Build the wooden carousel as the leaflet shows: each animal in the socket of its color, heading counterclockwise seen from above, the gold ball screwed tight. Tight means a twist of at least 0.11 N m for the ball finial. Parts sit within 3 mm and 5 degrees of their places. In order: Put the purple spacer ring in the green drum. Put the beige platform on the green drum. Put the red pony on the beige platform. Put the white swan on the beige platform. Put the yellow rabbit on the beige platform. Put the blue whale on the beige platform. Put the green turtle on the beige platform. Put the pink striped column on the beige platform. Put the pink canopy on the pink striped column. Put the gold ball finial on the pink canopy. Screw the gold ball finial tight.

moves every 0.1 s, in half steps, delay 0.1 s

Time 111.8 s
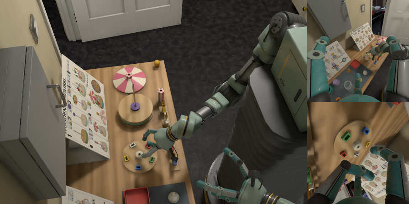C555 R489828421438579502421438502060t500528602i537521646m463521647e576795468 L540735350422525558549466580142t500582647i571459647m429459647e625778311

hold
hold
hold
R490526501
R480552500
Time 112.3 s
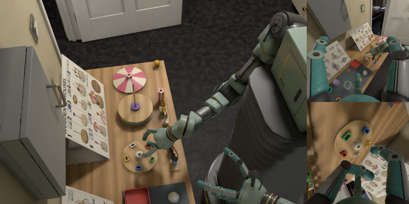C555 R489828421438579502421438502060t500528602i537521646m463521647e576795468 L540735350422525558549466580142t500582647i571459647m429459647e625778311

R474566499
R476560499
R476546499
R480536502
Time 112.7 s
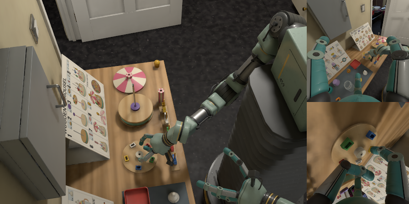C555 R485839421439579502421439502060t500528602i537521646m463521647e573793468 L540735350422525558549466580142t500582647i571459647m429459647e625778311

R486520502
hold
hold
hold
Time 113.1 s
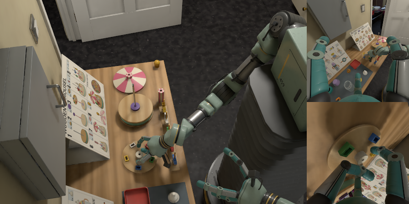C555 R482843421438579502421438502060t500528602i537521646m463521647e570792467 L540735350422525558549466580142t500582647i571459647m429459647e625778311

hold
Ri490495500m510495500
Ri493496503m507496503
Ri493496503m507496503
Ri493496502m507496502
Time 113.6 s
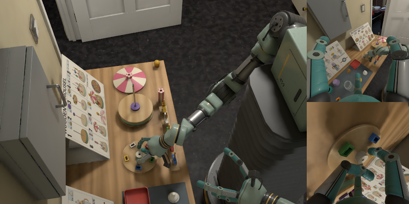C555 R482843421438579502421438502051t500528602i531518648m469518649e570792467 L540735350422525558549466580142t500582647i571459647m429459647e625778311

Ri491495501m510494500
Ri490494500m511493499
Ri489494498m512493498
Ri487493497m512493497
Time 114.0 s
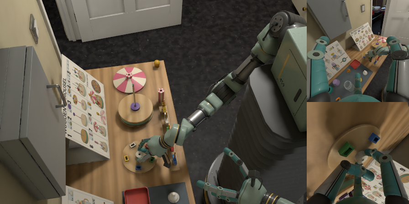C555 R482843421438579502421438502038t500528602i524513650m478512650e570792467 L540735350422525558549466580142t500582647i571459647m429459647e625778311

Rm513494496
hold
Ri488497497
Rm512496496
hold
R504496502
R503468508500504500500e496498502
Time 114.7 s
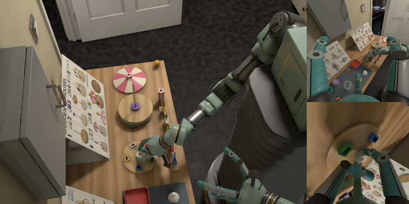C555 R482843421438579502421438502036t500528602i523511651m478510650e570792468 L540735350422525558549466580142t500582647i571459647m429459647e625778311

R500434516500510500500e496498500
R497398530500518500500
R495382544500528500500
R494374554500534500500
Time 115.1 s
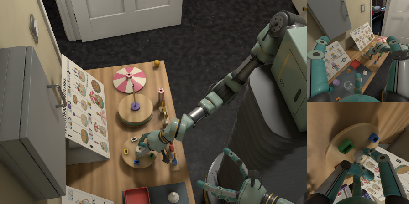C555 R482832424439579506421439508035t500528602i523510651m479507650e570792468 L540736351422525558549466580142t500582647i571459647m429459647e625779311

R494372558500538500500
R491372559500538500500e484476448
R491372559502538500500e476468445
R491374561502538500500
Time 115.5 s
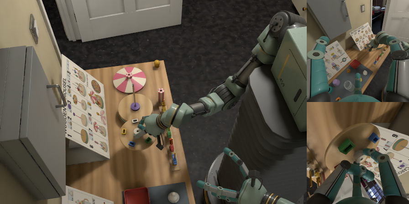C555 R481811434442579518425439524035t500528602i523510651m479507650e570790460 L540735350422525558549466580142t500582647i571459647m429459647e625778311

R491376563502540500500
R490382571500542500500
R489394581500544502500
R487418599500544500500e453456487
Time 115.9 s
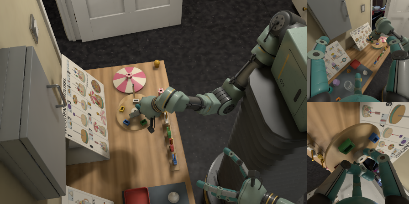C555 R479790445448579531432439541035t500528602i523510651m479507650e565783451 L540735350422525558549466580142t500582647i571459647m429459647e625778311

R485444615502540500500
R484472623502536500500
R485494617502532500500
R487504597500528500500
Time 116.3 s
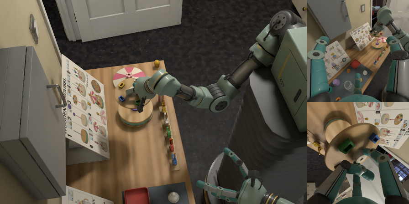C555 R476782465456579543444439555035t500528602i523510651m479507650e558777450 L540735351422525558549466580142t500582647i571459647m429459647e625779311

R492506574500522500500
R495502544
hold
hold
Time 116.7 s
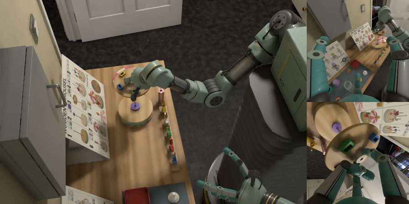C555 R474783477462579548451439562035t500528602i523510651m479507650e555776455 L540735351422525558549466580142t500582647i571459647m429459647e625779311

hold
R504496502
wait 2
R504504502504500500500
R504512500506500501500
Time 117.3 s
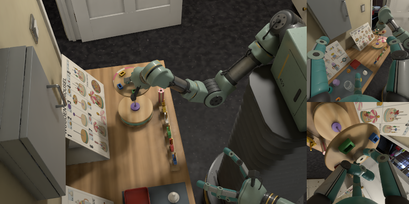C555 R475783477462579548451439562035t500528602i523510651m479507650e554776456 L540735351422525558549466580142t500582647i571459647m429459647e625779311

R504520500e504510517
R504522502
R504522502
R502522502
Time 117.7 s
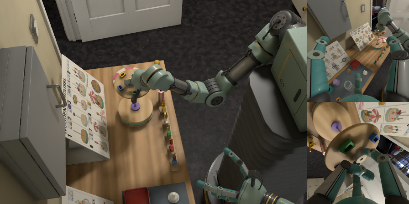C555 R475786477462577550451437560035t500528602i523510651m479507650e556778458 L540735350422525558549466580142t500582647i571459647m429459647e625778311

R502524502
R502530502500500500500
R502548502
R502564502
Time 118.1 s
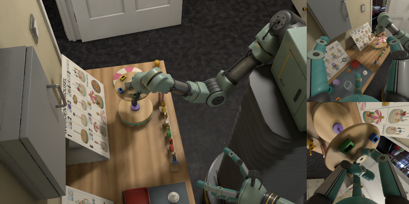C555 R475791477462578550451437560035t500528602i523510651m479507650e557780459 L540735350422525558549466580142t500582647i571459647m429459647e625778311

R502580502
R504588502e518524534
R504594502e516522536
R504594502e512518536
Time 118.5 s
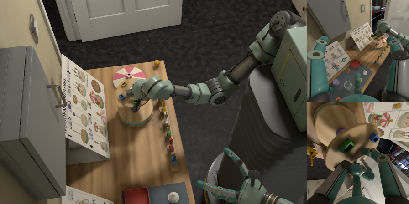C555 R475804477462578551451437560035t500528602i523510651m479507650e561784463 L540735350422525558549466580142t500582647i571459647m429459647e625778311

R502588502
R502578502
R502560502
R502542502
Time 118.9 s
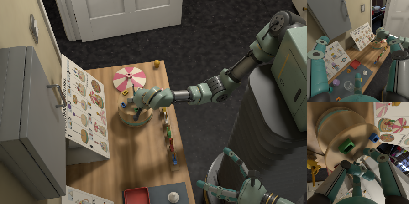C555 R475820477462577551451437560035t500528602i523510651m479507650e563787468 L540735351422525558549466580142t500582647i571459647m429459647e625778311

R504530500
R504524502
hold
R502506502
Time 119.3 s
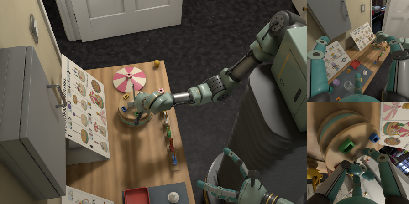C555 R475827477462578550451437560035t500528602i523510651m479507649e564788470 L540735350422525558549466580142t500582647i571459647m429459647e625778311

hold
hold
R502496502
Ri509505500m490506500
Ri510506500m491505500
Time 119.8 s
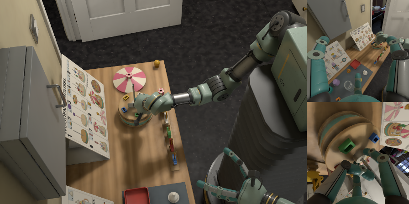C555 R475828477462578550451437560035t500528602i523510651m479507649e564788470 L540735350422525558549466580142t500582647i571459647m429459647e625778311

Ri510506500m492505499
Ri508505499m492506499
Ri502503498m495506499
Ri500502498m497505499
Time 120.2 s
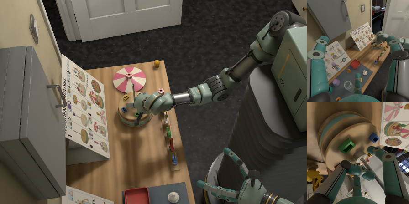C555 R475828477462578550451437560051t500528602i534517650m469514649e564788470 L540735350422525558549466580142t500582647i571459647m429459647e625778311

Ri499501497
Ri499501498m500502499
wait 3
R514472485t500489518i490494500m510495500
R528450469500498498500t500455540i496498499m504498499
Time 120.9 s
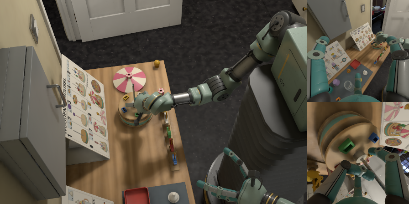C555 R475828477462578550451437560053t500528602i532519647m467519647e564788470 L540735350422525558549466580142t500582647i571459647m429459647e625778311

R537440456501484494500t500447538
R539450458503468490500t500458522e525514489
R532466467504452486500t500477507e525520515
R527480477504442484500t500489502e520520534
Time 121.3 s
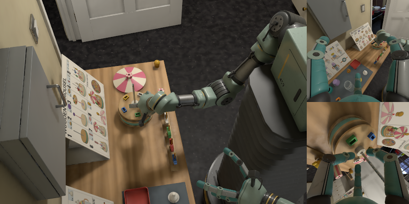C555 R480820470460578548444438556042t500478644i528516646m472516646e568790465 L540735350422525558549466580142t500582647i571459647m429459647e625778311

R524488483504436482500t500494501
R524490483504434480500
R524490481504434480500
R522490480502434480500
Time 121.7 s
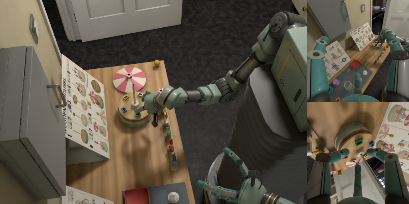C555 R484817466453582534423444529050t500467646i528517646m471516646e572794472 L540735351422525558549466580142t500582647i571459647m429459647e625779311

R522492480502434482500e499502542
R522492482502434480500e495500542
R522492480504434482500e492496539
R522492480504434480500
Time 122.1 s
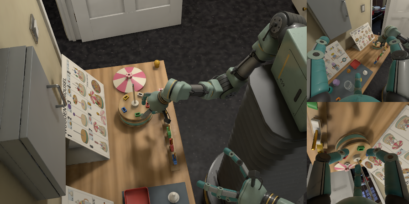C555 R488816462453587517412453495050t500467646i528517646m471516646e574795479 L540735350422525558549466580142t500582647i571459647m429459647e625778311

R522492480504434482500
R522492480502434480500
R522492480504434482500
R520490480508434487500
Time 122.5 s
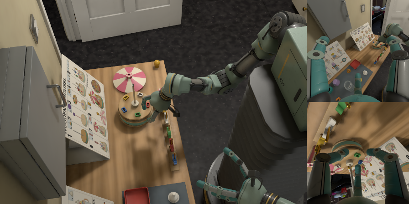C555 R491816457459591501417464459050t500467646i528517646m471517646e572794483 L540735351422525558549466580142t500582647i571459647m429459647e625778311

R522492480513434493500
R523492478516434498500
R523492478518434500500
R523492478518434502500
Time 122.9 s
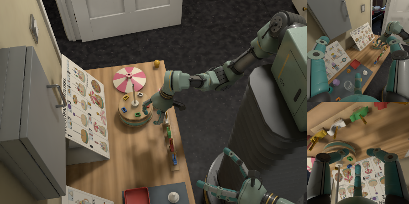C555 R495815453466594493438472427050t500467646i528517646m471517646e570792487 L540735350422525558549466580142t500582647i571459647m429459647e625778311

R523492478518434502500
R525492479518434502500
R523492478518434502500
R523492478518434504500
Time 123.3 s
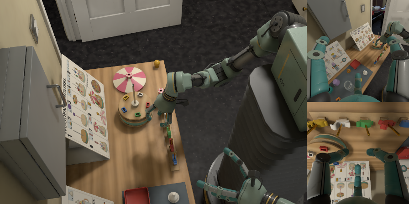C555 R499814449469594490472481406050t500467646i528517646m471517646e568791491 L540735350422525558549466580142t500582647i571459647m429459647e625778311

R523492478518434504500
R523494478518434502500
R522494480518434502500
R520494482518434502500e483488506
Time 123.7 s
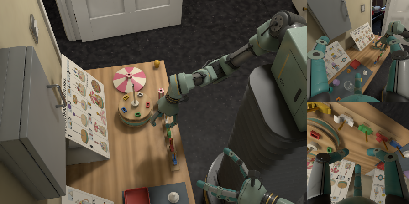C555 R503813445471595489512492401050t500467646i528517646m471517646e565789494 L540735351422525558549466580142t500582647i571459647m429459647e625778311

R522496482518434502500e486490502
R522496480516434504500e488492501
R523496478513434509500e497498506
R525498477507434513500e509504511
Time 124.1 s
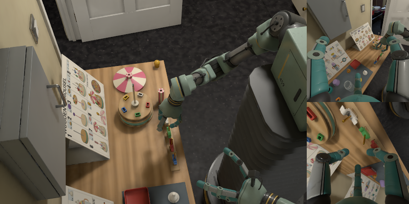C555 R506813441474596489549503413050t500467646i528517646m471517646e563787496 L540735350422525558549466580142t500582647i571459647m429459647e625779311

R527502477504434517500
R527502479502434518500
R525504479502432518500
R525506479500432518500
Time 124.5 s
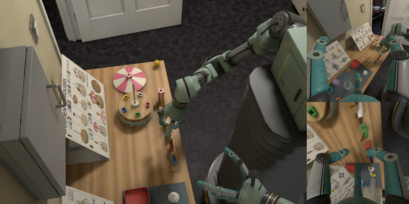C555 R510813437472594482579512439050t500467646i528517646m471517646e565788498 L540735350422525558549466580142t500582647i571459647m429459647e625778311

R522506480500432518500e514504522
R522506480500434518500e514504520
R524506481502434518500e510502519
R522506482502436516500e506498519
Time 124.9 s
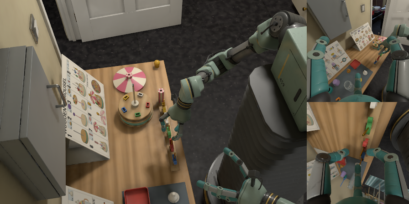C555 R514814432472591470594521475050t500467646i528517646m471517646e568788503 L540735351422525558549466580142t500582647i571459647m429459647e625779311

R515504488501454512500
hold
hold
hold
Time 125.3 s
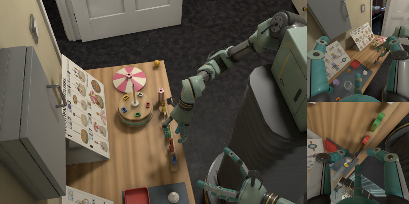C555 R517815429474589463596529504050t500467646i528517646m471517646e569788505 L540735351422525558549466580142t500582647i571459647m429459647e625778311

hold
Rt500497500i497498501m504498501
hold
Rt500498500i497498501
Ri497498501m503498501
